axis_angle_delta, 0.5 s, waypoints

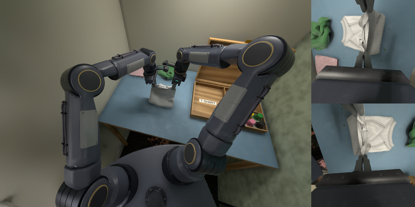R 477 -252 145, -3 16 -99, 86 -49 -10, 3. L 535 -144 143, 6 -18 -98, -86 48 -14, 4. Base. Head -15 57. Camera 41 -20 706, 52 -14 -84, -26 -97 0

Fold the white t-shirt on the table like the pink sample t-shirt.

right position: 4.6 -2.3 -3.0; rotation: -0.43 -0.90 -0.09 0.8; gripper: 0.1
left position: 4.6 -2.3 -3.0; gripper: 0.1
base: 0.0 0.0 0.0
head: 0.2 0.0
